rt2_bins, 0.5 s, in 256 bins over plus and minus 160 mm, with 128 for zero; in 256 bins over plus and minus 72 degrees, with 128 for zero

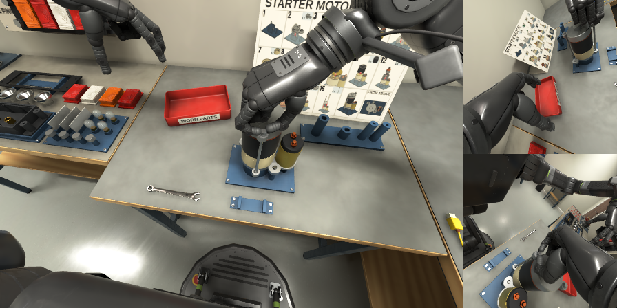R 346 6 1019, -4 10 -99, -35 93 11, 1, tips 16 34 106, 19 57 108, 6 44 70, -10 40 62, -21 39 56. L 458 277 1064, 0 -1 -100, -57 82 -1, 94, tips 15 8 124, 24 -101 125, 6 -102 125, -10 -41 66, -21 -39 59. Base. Camera 140 15 1266, 53 12 -84, 17 -98 -2

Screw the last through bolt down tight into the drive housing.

0 130 126 128 128 127 41 255 129 129 127 128 126 128 128 128 126 128 129 127 128 129 127 128 128 128 128 128 128 4 128 128 128 128 128 128 128 128 128 128 128 128 128 128 128 128 128 128
